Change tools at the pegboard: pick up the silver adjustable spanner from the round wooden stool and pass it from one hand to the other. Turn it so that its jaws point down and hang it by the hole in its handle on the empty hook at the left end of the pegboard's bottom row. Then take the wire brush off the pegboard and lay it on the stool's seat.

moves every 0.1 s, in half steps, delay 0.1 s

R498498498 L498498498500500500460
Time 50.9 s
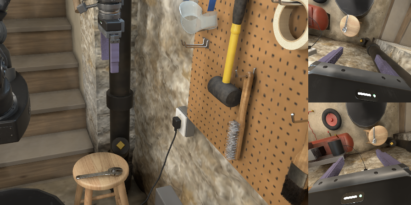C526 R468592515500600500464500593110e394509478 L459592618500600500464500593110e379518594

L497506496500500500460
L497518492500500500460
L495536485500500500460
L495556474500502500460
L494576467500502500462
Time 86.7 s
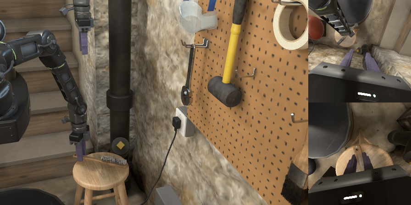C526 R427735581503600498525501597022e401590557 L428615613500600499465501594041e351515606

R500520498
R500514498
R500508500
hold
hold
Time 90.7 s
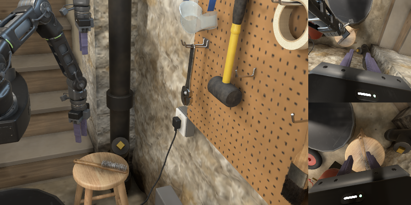C526 R429704577503600499525501597047e400559552 L428615613500600500465500594041e351515606

hold
hold
hold
hold
hold
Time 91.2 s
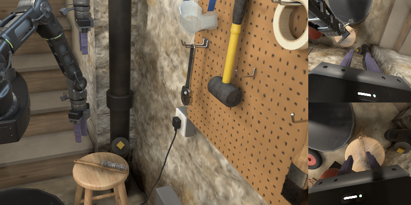C526 R429704577503600499525501597047e400559552 L428615613500600500465500594041e351515606

done
